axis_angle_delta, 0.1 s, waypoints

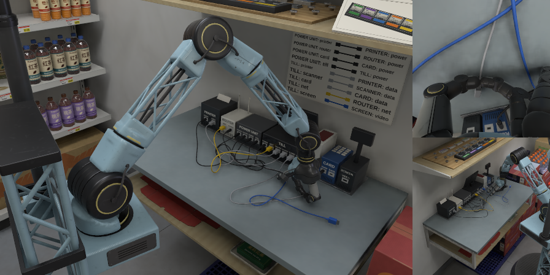R 771 -105 4, 18 2 -98, 15 99 5, 0, tips 0 -14 157, 30 123 158, 0 6 160, -30 121 161. Base. Camera -126 -818 851, 47 73 -49, 85 -53 2

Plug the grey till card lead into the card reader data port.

position: 0.0 0.0 -0.2; rotation: -0.89 0.11 -0.44 0.2; thumb: 0.0 1.1 -0.6; index: 0.0 -1.0 0.8; middle: 0.0 -1.7 -1.1; ring: 0.0 -1.0 0.8
base: 0.0 0.0 0.0
